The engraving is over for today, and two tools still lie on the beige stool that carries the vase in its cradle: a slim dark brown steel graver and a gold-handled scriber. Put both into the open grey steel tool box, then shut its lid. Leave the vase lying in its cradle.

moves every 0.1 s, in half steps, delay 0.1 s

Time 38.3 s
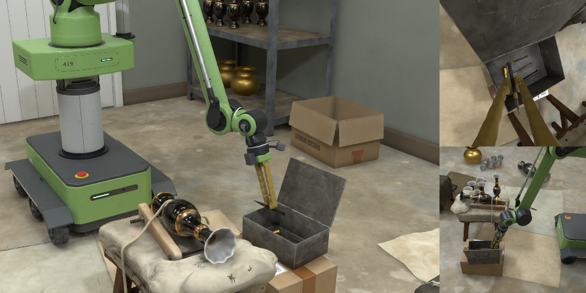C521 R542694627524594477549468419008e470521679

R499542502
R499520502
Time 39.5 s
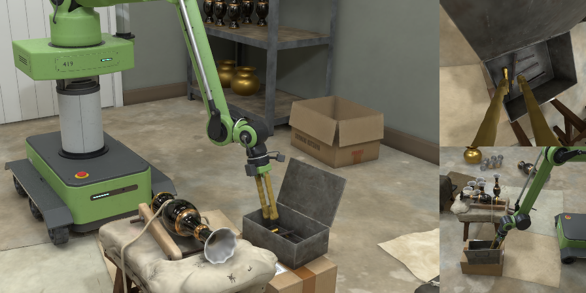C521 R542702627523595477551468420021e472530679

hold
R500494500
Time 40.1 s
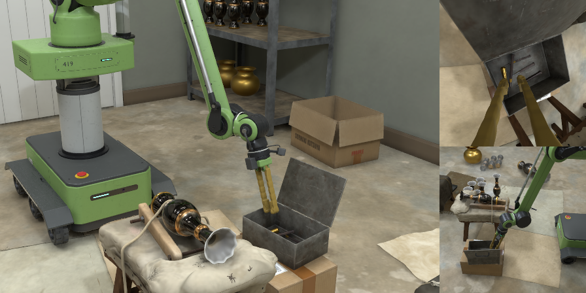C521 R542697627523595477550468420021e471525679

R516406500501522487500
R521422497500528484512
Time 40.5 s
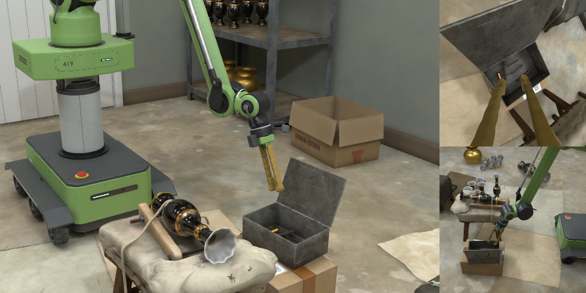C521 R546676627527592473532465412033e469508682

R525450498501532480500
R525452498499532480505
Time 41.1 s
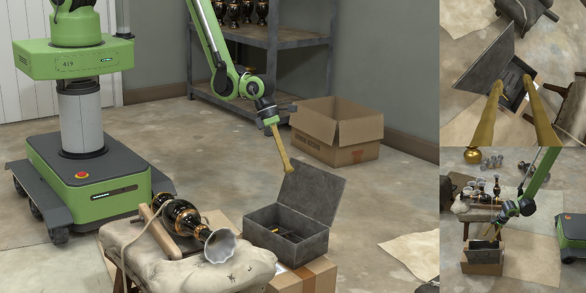C521 R554661626535586462490464407048e468498688

R531460498500532482500
R534464498500532482504
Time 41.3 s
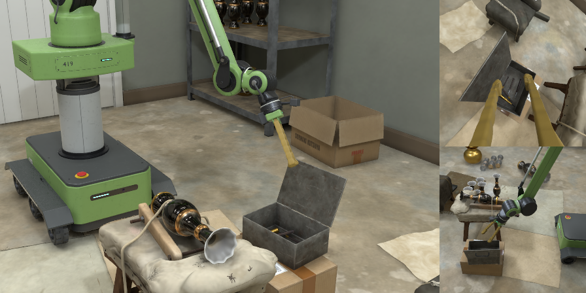C521 R557656625536584459477466409053e468496690

R540468497499532480500
R544474496499532480500
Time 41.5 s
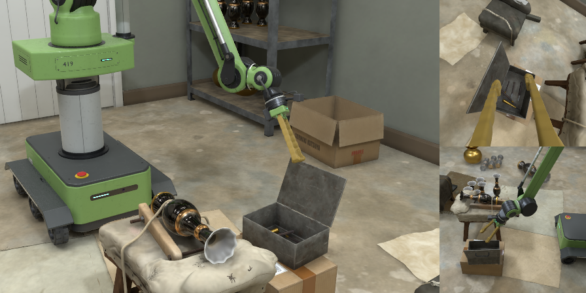C521 R562652625536581455463468413056e469494692

R549482495500532482500
R555488495501532480503
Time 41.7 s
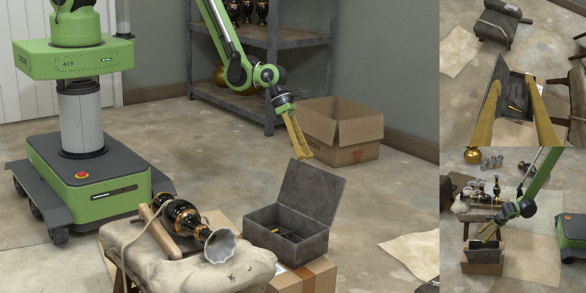C521 R567650625536579450451471418056e470495694

R562494496500532479500
R562500496500530482500
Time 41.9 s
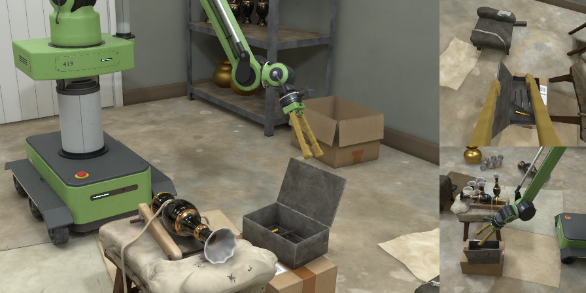C521 R573649624536577447439476425059e473497696

R552500498499524486500
R537500497499518489500
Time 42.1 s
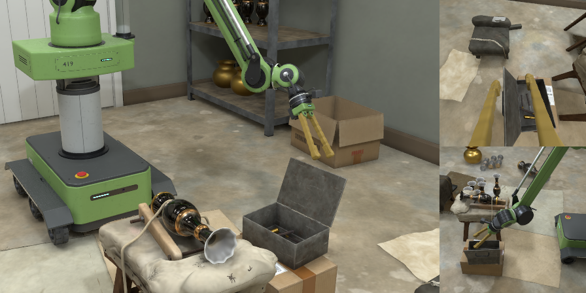C521 R580650624534575443430480432059e475502698

R517498499
R506498500500502497500
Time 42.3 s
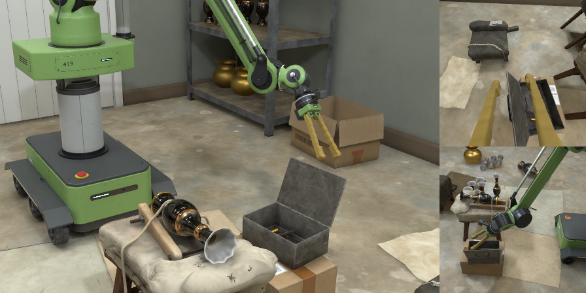C521 R583650623533574441425482436059e477505700

hold
hold
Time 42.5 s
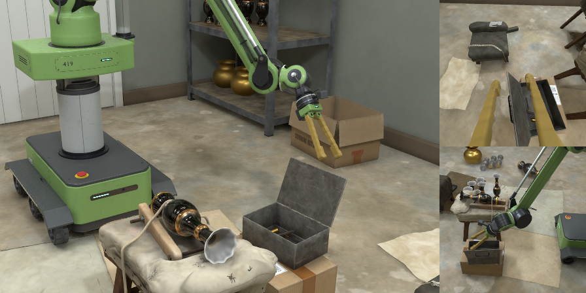C521 R583650623534573441425483436059e477505700

R486502519
R470508540
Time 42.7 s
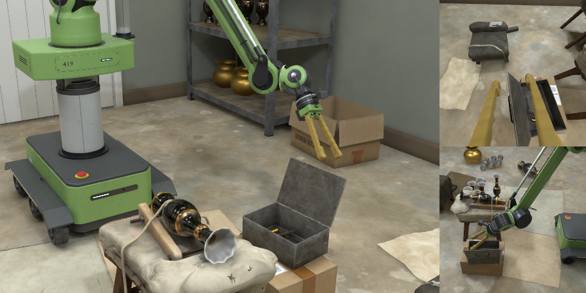C521 R583650624534573441425483436059e477505700

R455514561
R445522572499500502500
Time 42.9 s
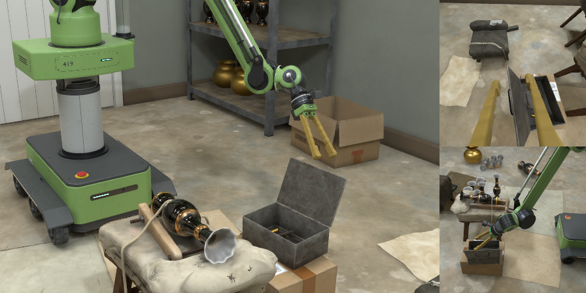C521 R579652629534573441425483436059e478504701

R441526576
R443532572
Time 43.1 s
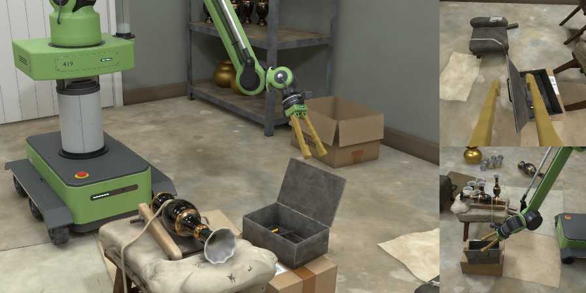C521 R573654637534573440425483436059e478502704

R454546547
R463554518503500500500
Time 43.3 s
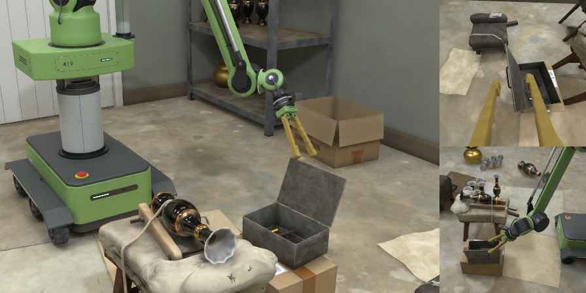C521 R567658644534572440425482436059e479502707

R459534486509500492500
R446506464517500483500
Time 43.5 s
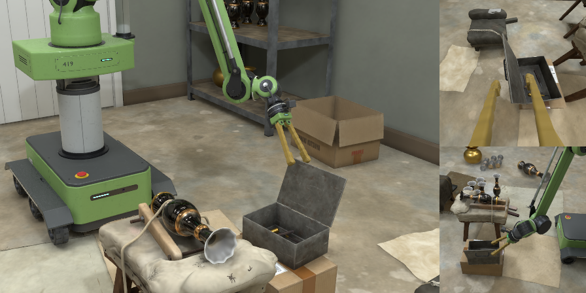C521 R563664645535573441425484435059e480505707

R440496453524500481500
R440502450527500481500
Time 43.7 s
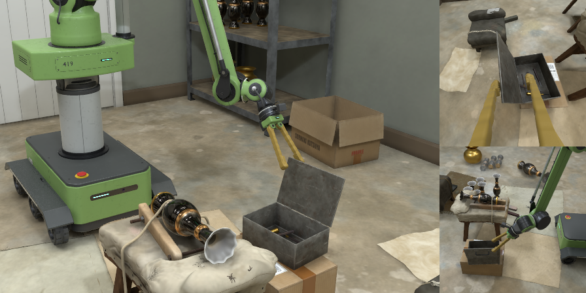C521 R557664640541574447425494435059e478504701

R441510452530500484500
R446518456533498486500
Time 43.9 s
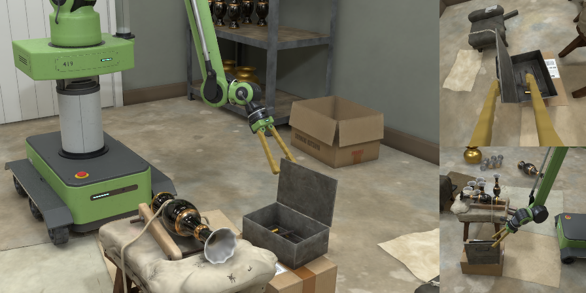C521 R551665635546576454424506435059e473502694

R450528459535496488500
R455534463536494489500
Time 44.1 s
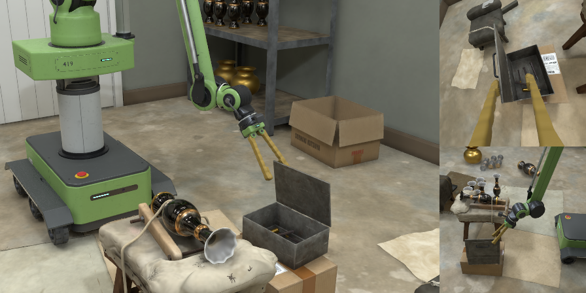C521 R545668630550579465426518436059e468502685

R459538467533494489500
R461546472530494489500
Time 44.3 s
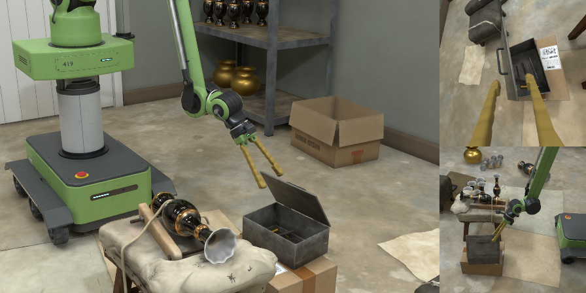C521 R541671627553581474427527437059e463504677

R467548477526494491500
R475548480522494493500
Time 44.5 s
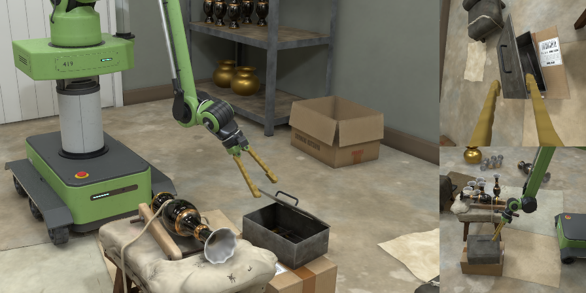C521 R536678623557581486430539440059e459509669

R481540486517496496500
R484534488508498499500
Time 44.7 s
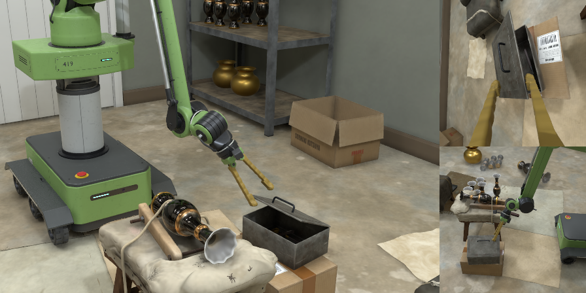C521 R534682622559580492432544441059e456515664

R485528490504498501500
R488524489
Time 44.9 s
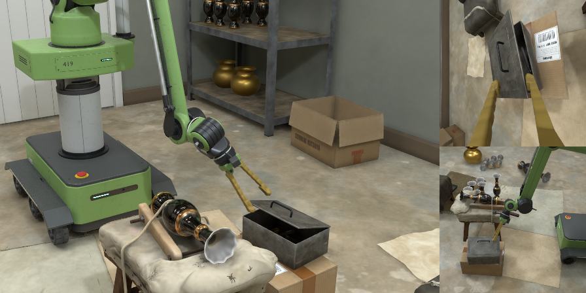C521 R532687620559580496433547442059e455519661

R489514491502498501500
R487506491
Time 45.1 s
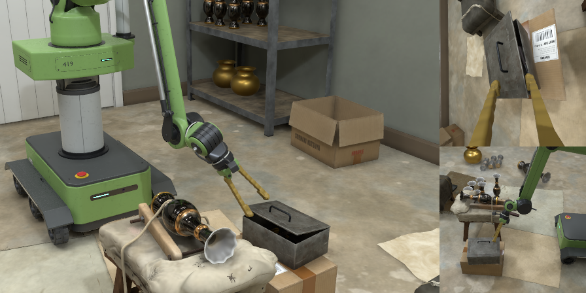C521 R531689619559580497433547442059e454522660

R486500488
R486492488
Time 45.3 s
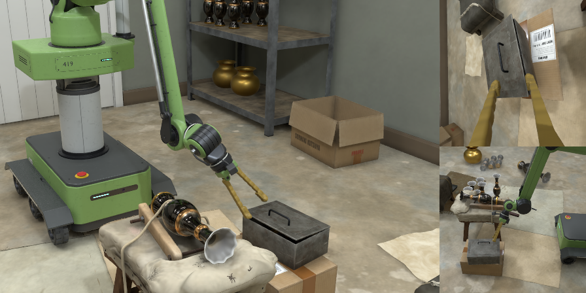C521 R529690618559581498433547442059e453523659

R486474488
R487452491499500502513
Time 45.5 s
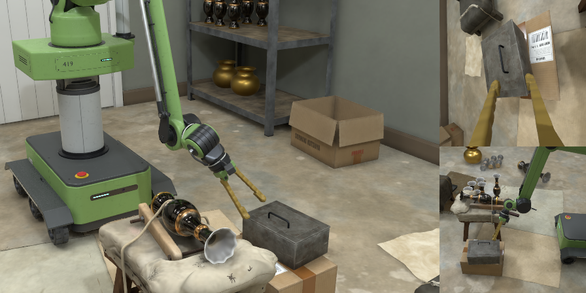C521 R528689616559581498433547442059e452523658

R489426498489502506500
R490406505478504510529
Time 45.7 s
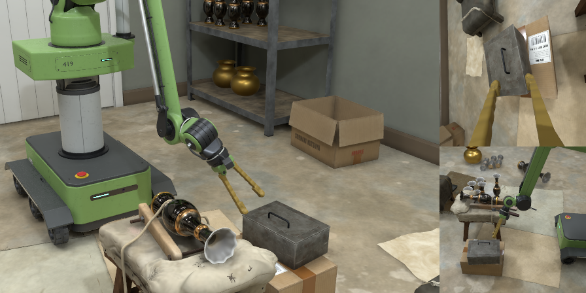C521 R527683615558581497433545442062e451518658

R491398511473506513500
R491406511470506513523
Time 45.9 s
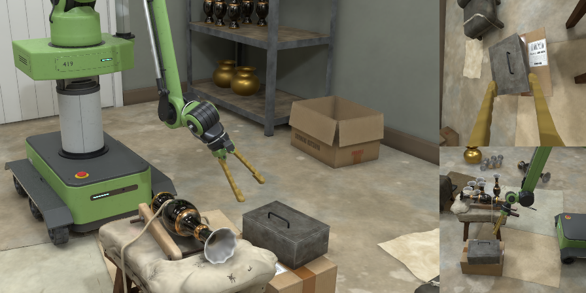C521 R526672616554583488430537439077e451507662

R495424509474504512500
R498446506482504508500
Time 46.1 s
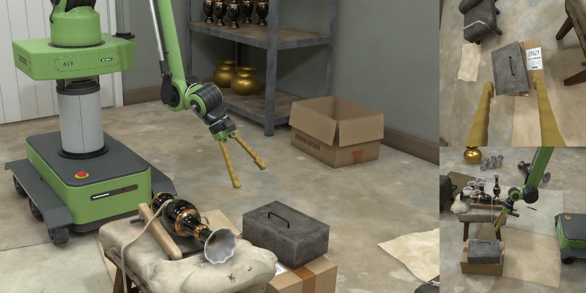C521 R525662617550584478427527437095e451496668

R499472504490502505500
R499490502
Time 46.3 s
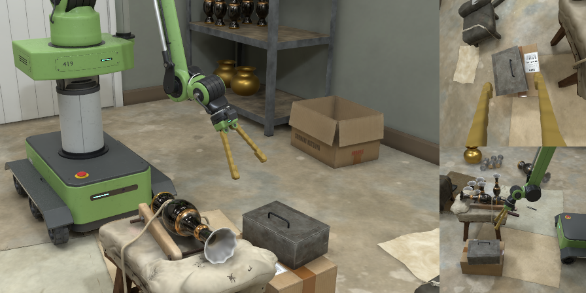C521 R525658618547584473426521436096e452490672

hold
hold
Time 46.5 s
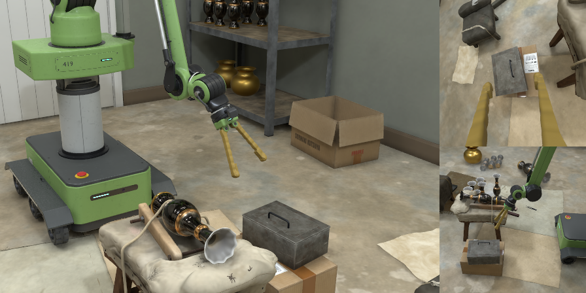C521 R525657618547584473426521436096e452489673

hold
hold
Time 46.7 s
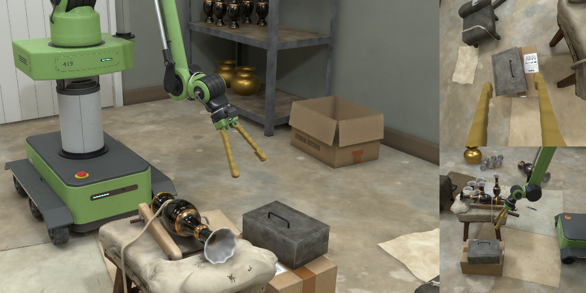C521 R525657618547584473426521436096e452489673

hold
hold
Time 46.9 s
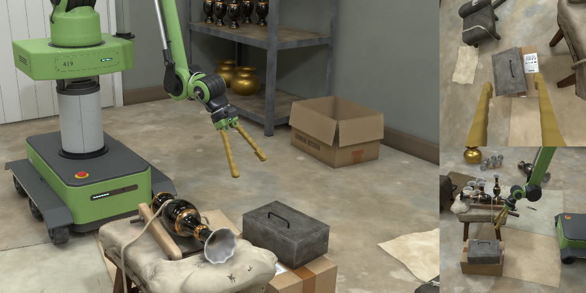C521 R525657618547584473426521436096e452489673

hold
hold
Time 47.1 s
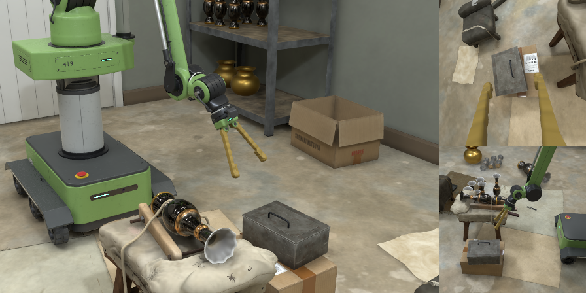C521 R525657618547584473426521436096e452489673

done
